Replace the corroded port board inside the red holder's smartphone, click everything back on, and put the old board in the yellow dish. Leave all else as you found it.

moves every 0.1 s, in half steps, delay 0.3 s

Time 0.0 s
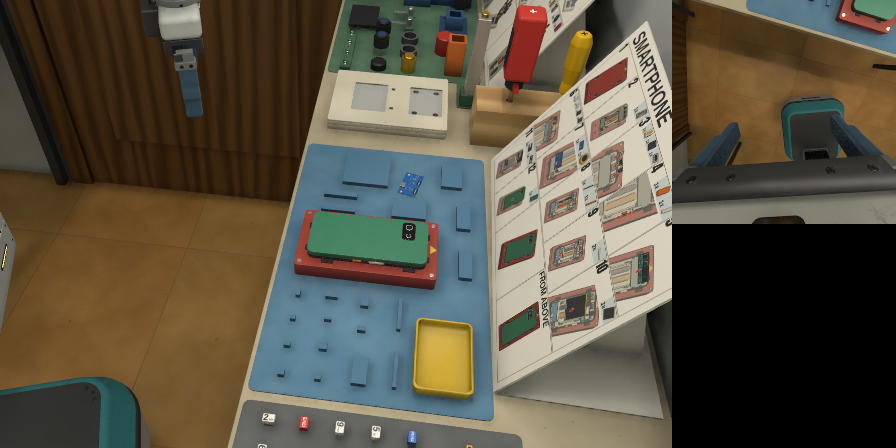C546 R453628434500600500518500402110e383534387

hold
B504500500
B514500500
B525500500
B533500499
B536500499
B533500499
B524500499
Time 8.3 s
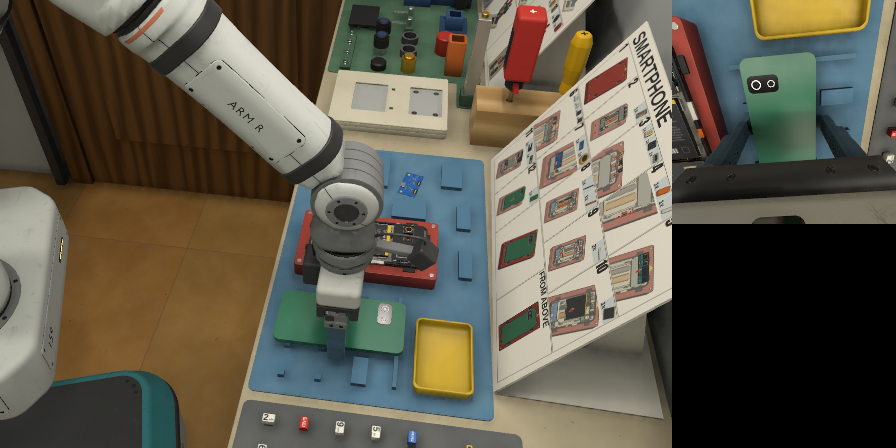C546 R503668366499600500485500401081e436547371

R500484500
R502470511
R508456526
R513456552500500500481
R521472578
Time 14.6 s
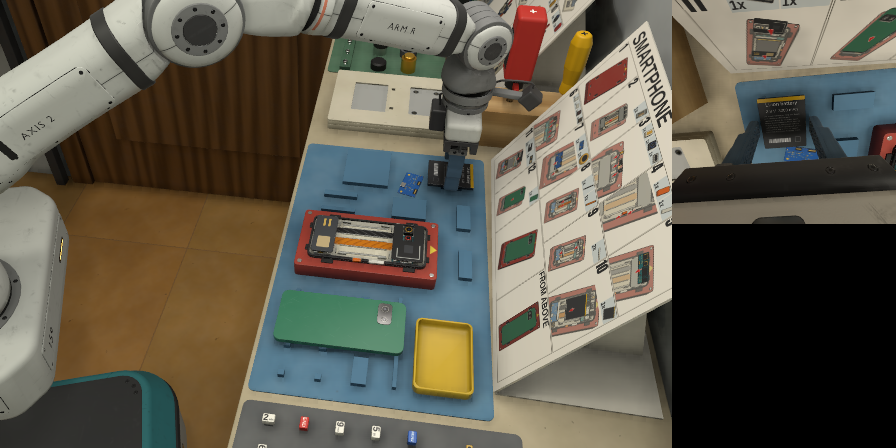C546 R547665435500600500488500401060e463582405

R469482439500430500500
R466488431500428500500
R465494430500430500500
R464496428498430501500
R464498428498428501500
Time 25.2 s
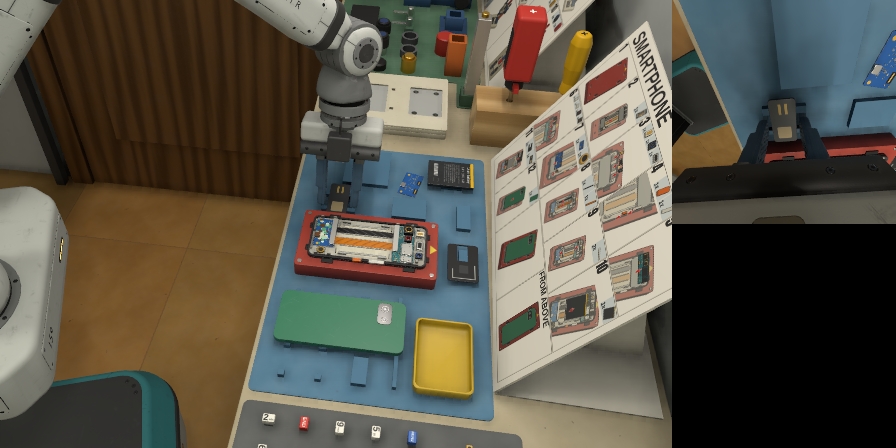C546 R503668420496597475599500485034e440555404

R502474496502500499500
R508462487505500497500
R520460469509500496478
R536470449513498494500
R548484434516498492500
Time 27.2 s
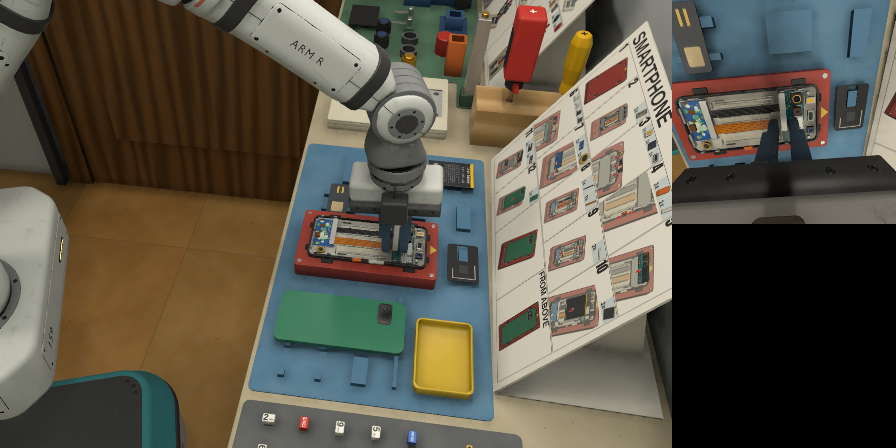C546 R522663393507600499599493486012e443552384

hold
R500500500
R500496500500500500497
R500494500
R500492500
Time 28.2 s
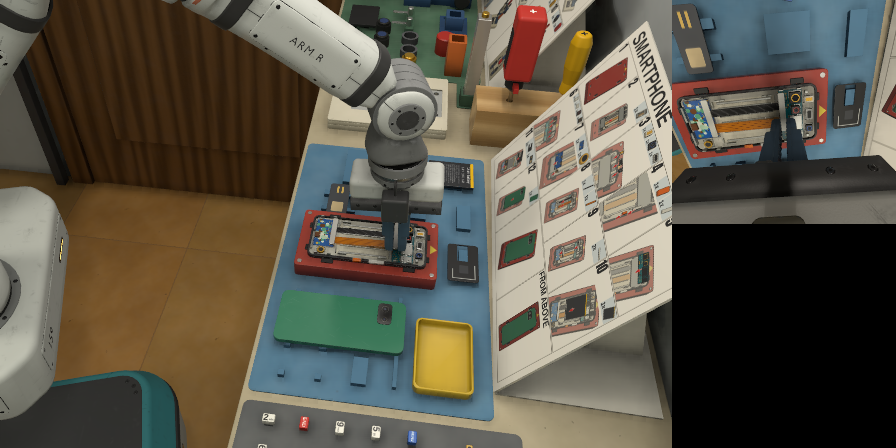C546 R522662393507600499599493485006e442552384

hold
R498494501
R498490504
R493486522
R487484542
R481488566
R479498577
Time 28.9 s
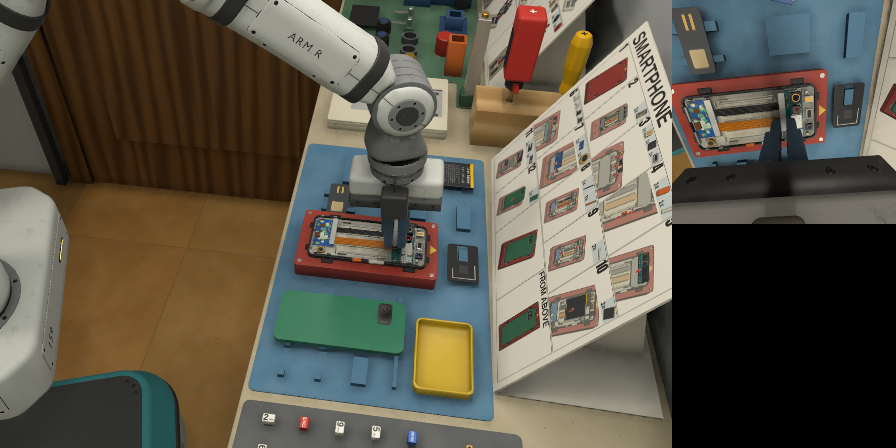C546 R521660395507600499599493485006e441551384

R480514574
R481528561
R488538539502498499500
R493540519
R498532504
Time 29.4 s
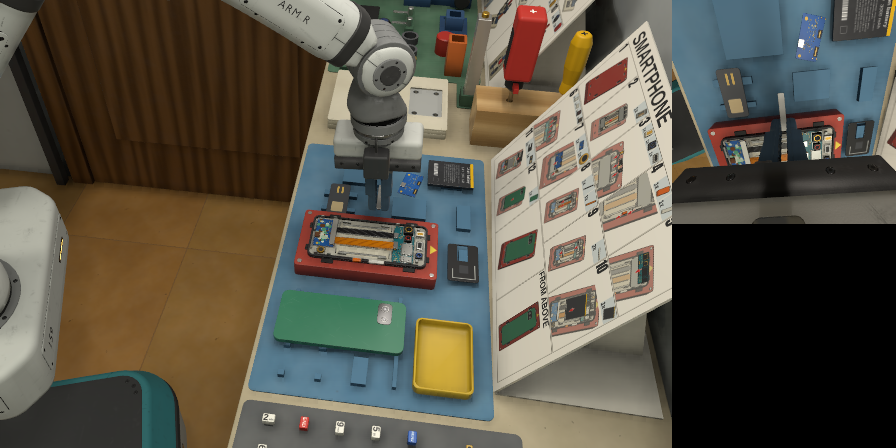C546 R516662413507600498599493485006e439551393

R500520500
R500512500
R500510500
hold
hold
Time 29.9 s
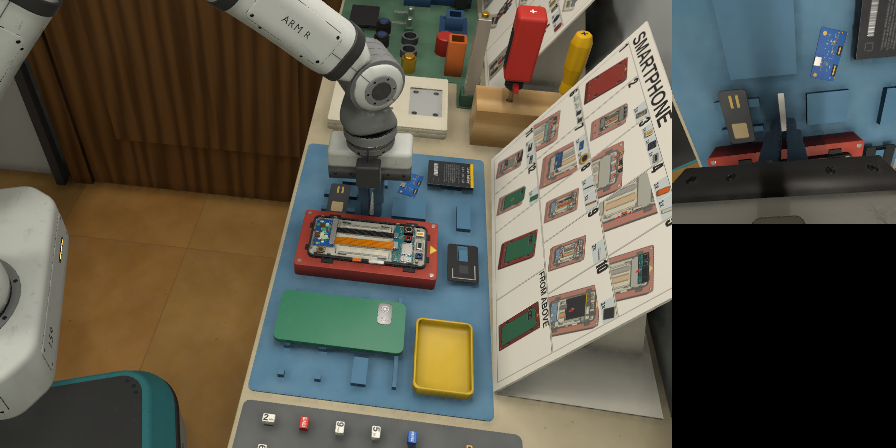C546 R516669415507600499599493485006e442554395

R500500500500500500514
R500500500500500500506
hold
hold
hold
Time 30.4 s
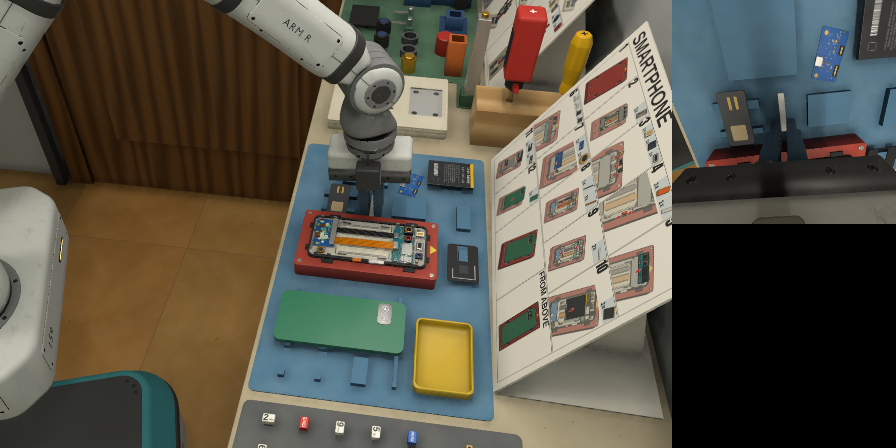C546 R516670416507600499599493485012e442554395

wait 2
R499490498
R499476498
R497460495496502501500
R489450488491502504500
R472456468481500508500
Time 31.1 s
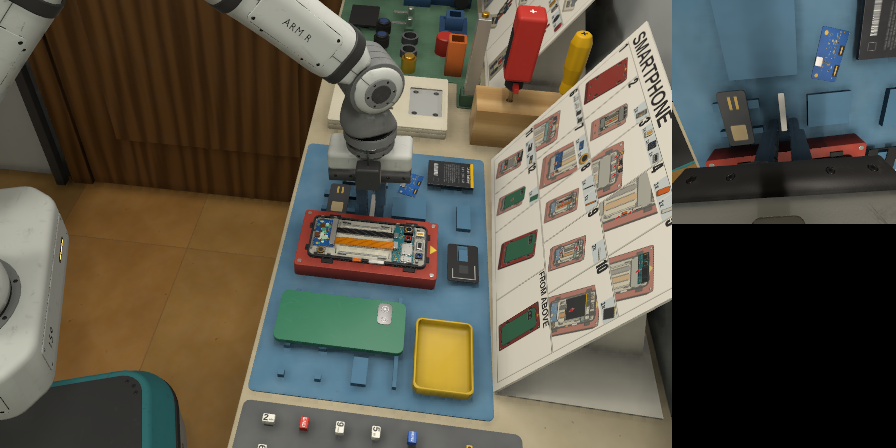C546 R516668415507600499599493486012e441553394

R455470448473500511500
R450486440469502511500
R452498443469502511500
R460508455475500509500
R471516467479500509500
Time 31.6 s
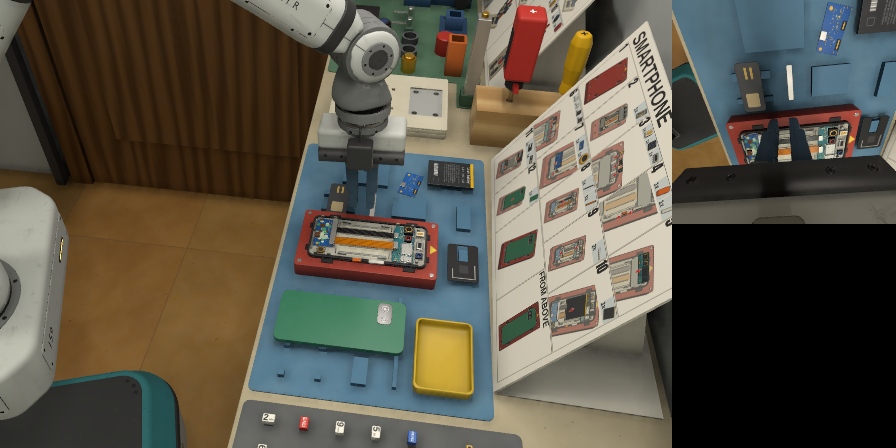C546 R509658407501599484599496485012e435548393

R483516482
R494514494
R499508498
R500506500
R501504502
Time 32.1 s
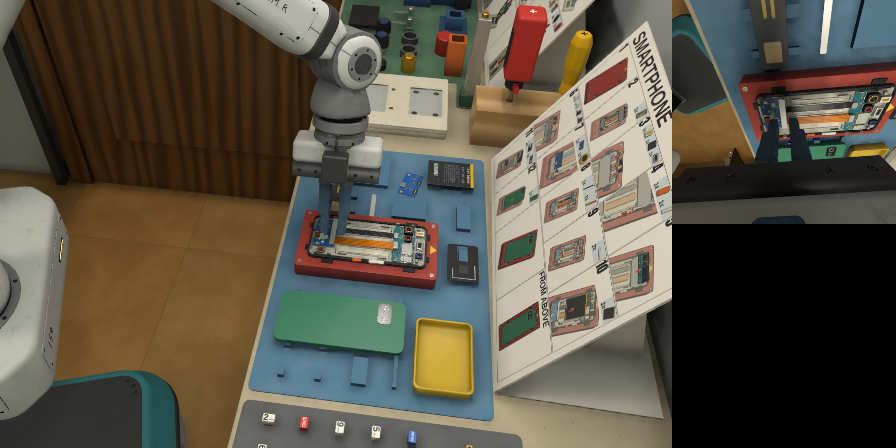C546 R501661398495594467599500485012e435549394

R500502500
R500500500499500498495
hold
hold
hold
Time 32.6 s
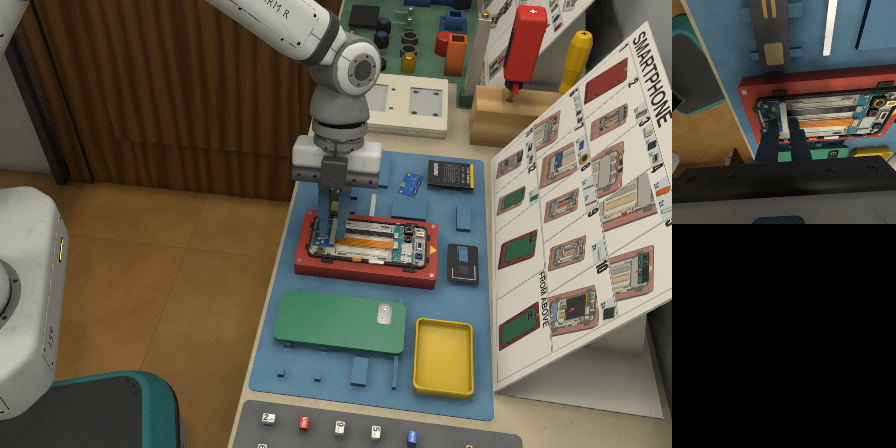C546 R501663398495594467599500485012e436549395

R500500500501500502497
R500498500
R500494500
R500492500500500500507
R500494500
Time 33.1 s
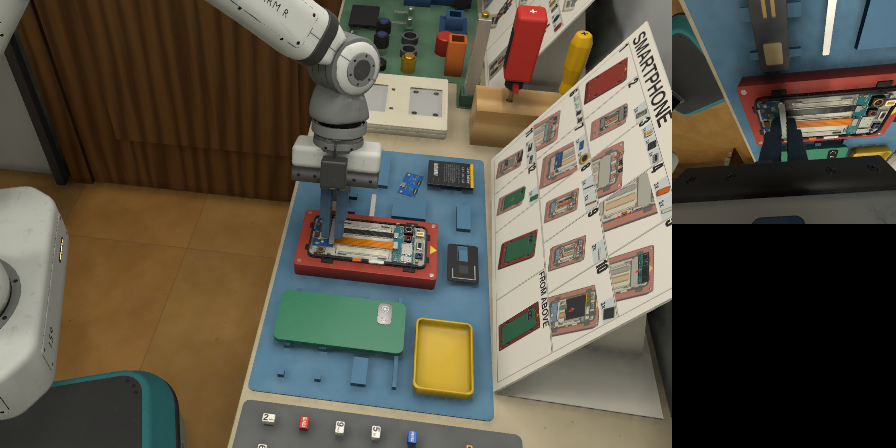C546 R501663398495594467599500485006e436549395

hold
hold
hold
hold
hold
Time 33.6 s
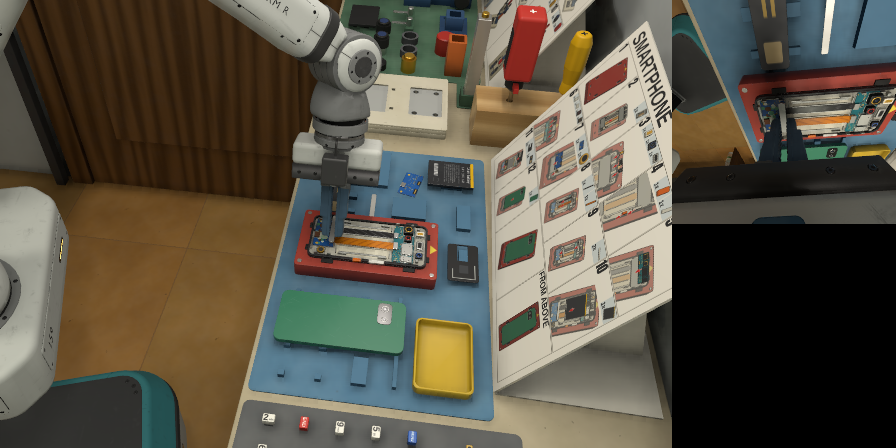C546 R501661398495594467599500485006e435549394

R500494500
R498490504
R489484519
R479484541
R472490562
R467500573
R467514573
R471528561
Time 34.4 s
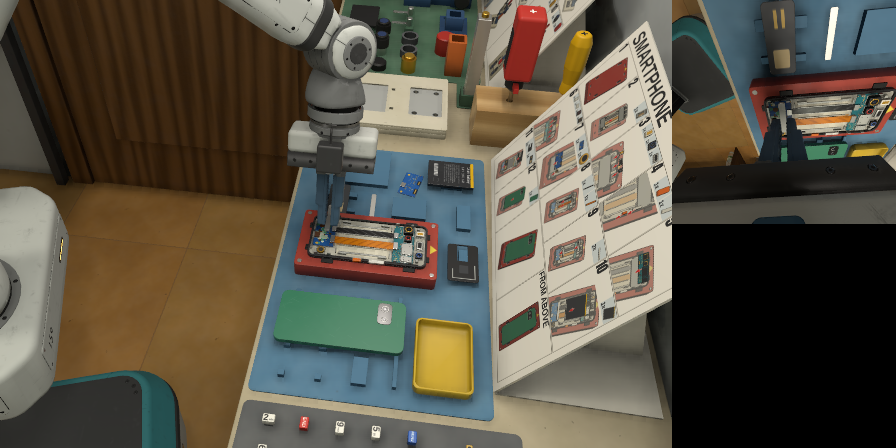C546 R498658404495594467599500485006e432548397

R482538538500500500500
R491540518
R496532505
R500522500
R500512500
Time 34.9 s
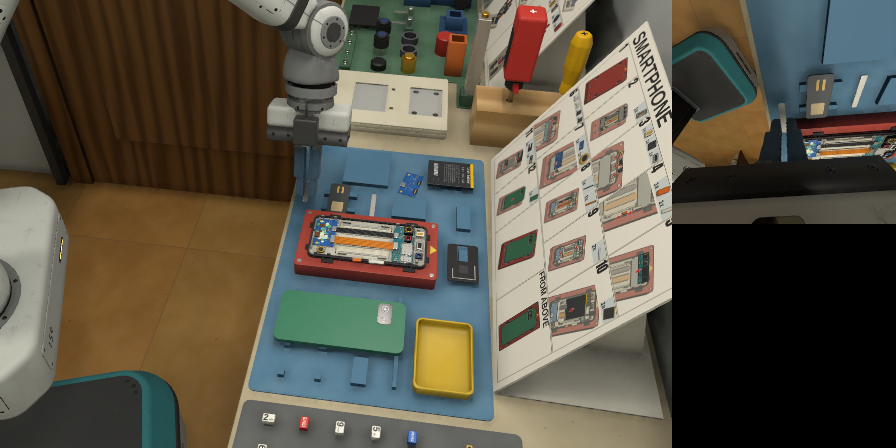C546 R491664419495594466599500485006e433551405

R500508500
hold
R499502498
hold
hold
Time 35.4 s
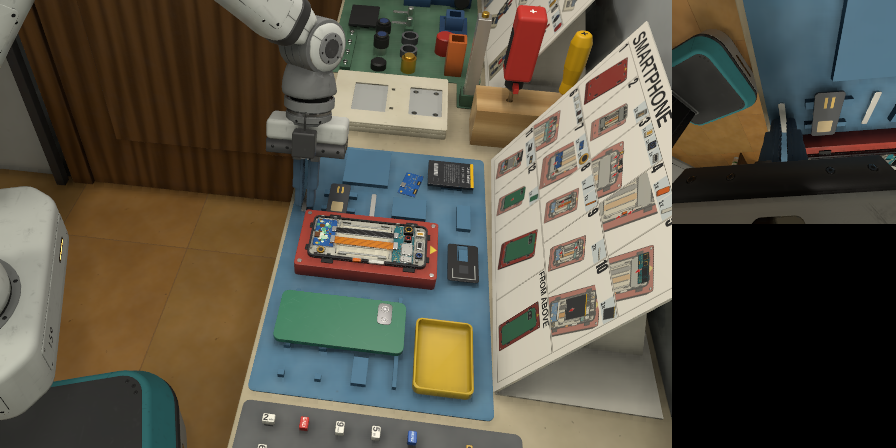C546 R491669420495594466599500485006e434552406

R499502498500500500514
R499502498500500500506
hold
hold
R500494500
R500484500
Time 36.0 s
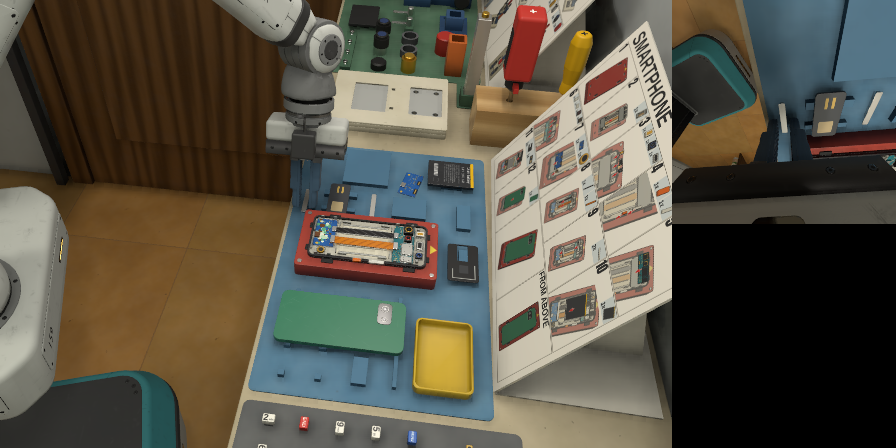C546 R491669420495594466599500485012e434552406

R502470496503500501500
R507458488507500500500
R516458470515500497500
R526470449524500496500
R533484434531500496500
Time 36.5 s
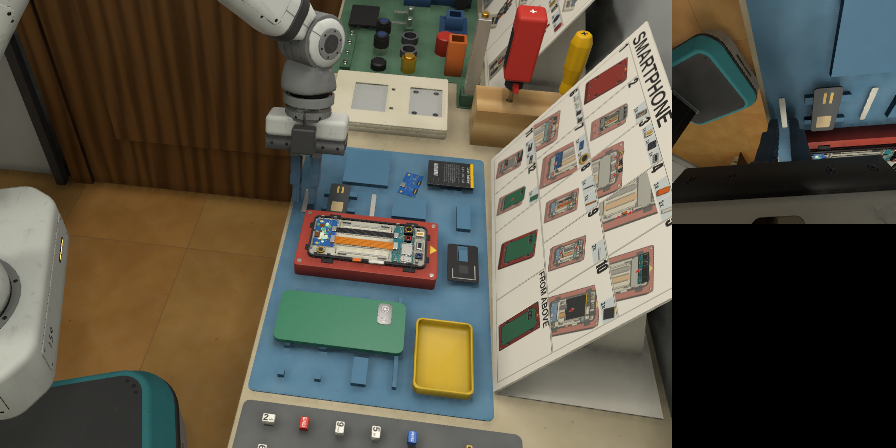C546 R491665419495595468599500485012e432549403

R535496433531500496500
R530504444526502495500
R523510458521502496500
R513514472515500497500
R506514487
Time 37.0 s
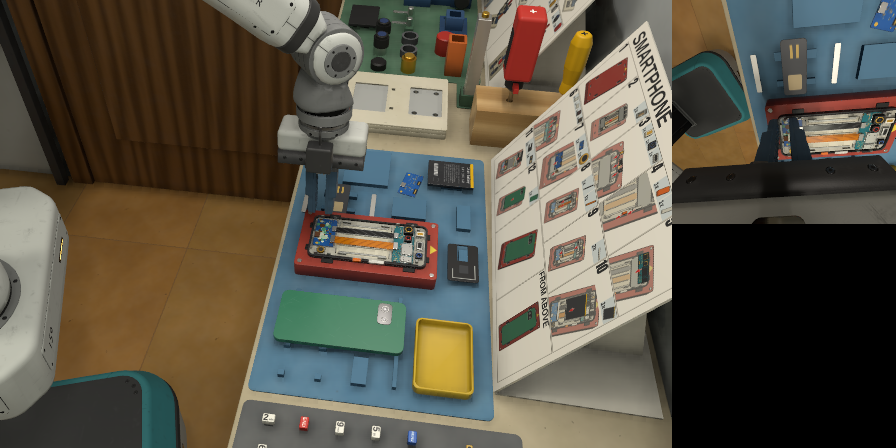C546 R499660405498600491599501485012e430544389

R502510499
R499508503
R500506500
hold
hold
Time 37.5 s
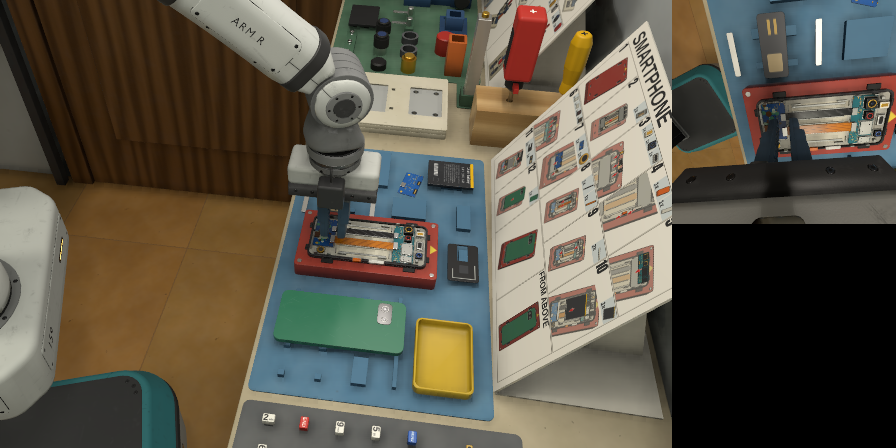C546 R501663400500600500599500485012e432545386

R500500500500500500494
hold
hold
hold
hold
hold
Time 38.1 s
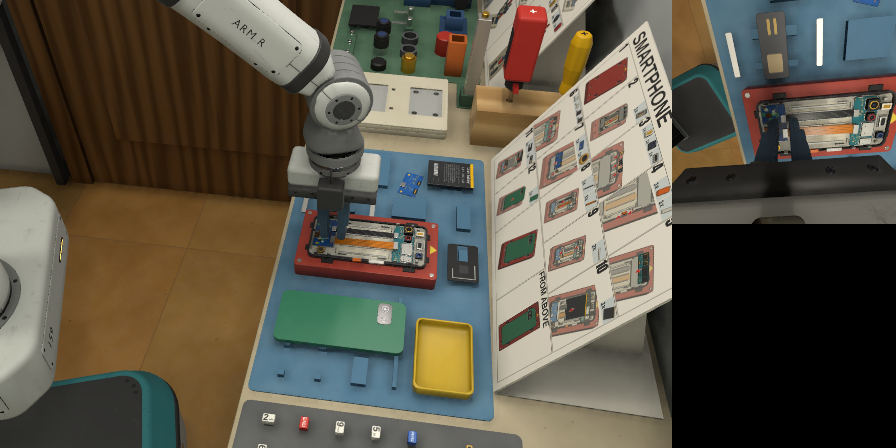C546 R501663400500600500599500485007e432545386

R497500499
R493500500
R491500501
hold
R498494501
R500484500
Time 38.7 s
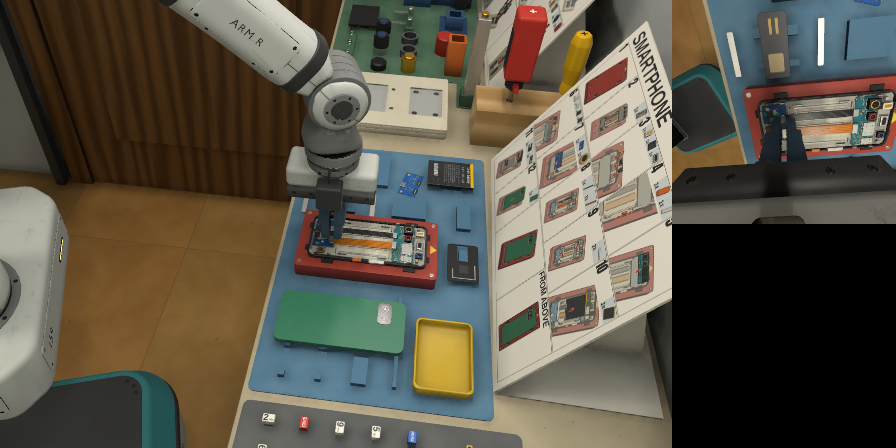C546 R500663400500600500599500485006e431545386

R502482499
hold
hold
hold
hold
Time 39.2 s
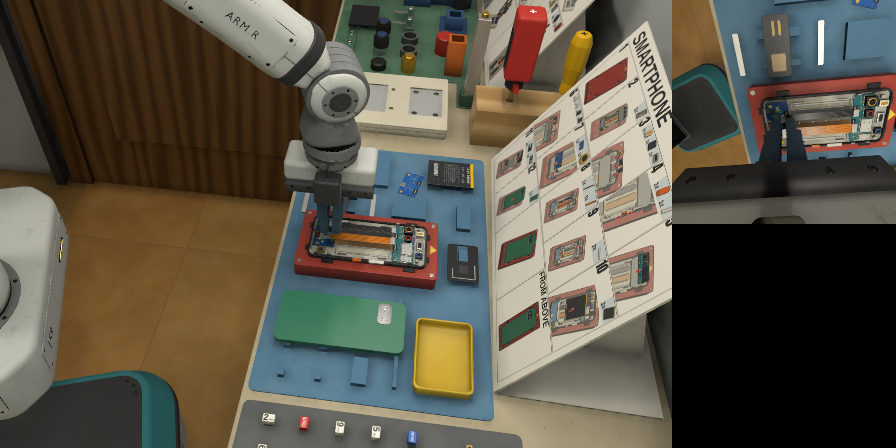C546 R500661400500600500599500485006e430544386

R518490512
R537484526
R554488538
R564494546
R571500549
R569508550
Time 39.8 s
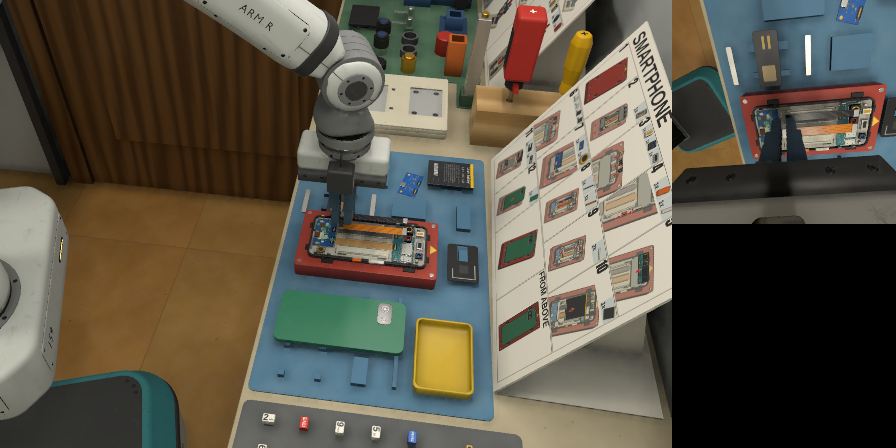C546 R507659405500600500599500485006e434547388

R563518544
R553528536
R533536524
R515538512
R504528502
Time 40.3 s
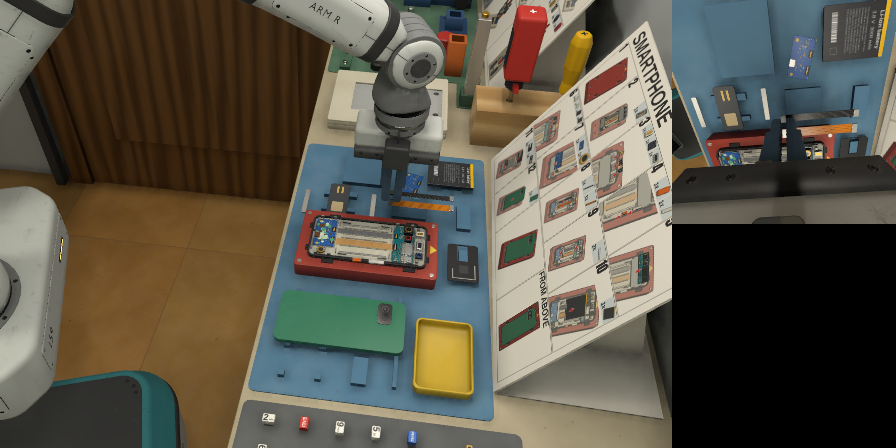C546 R525662417499600500599501485006e447559395

R502518499
R499508498
hold
hold
R500502500500500500514
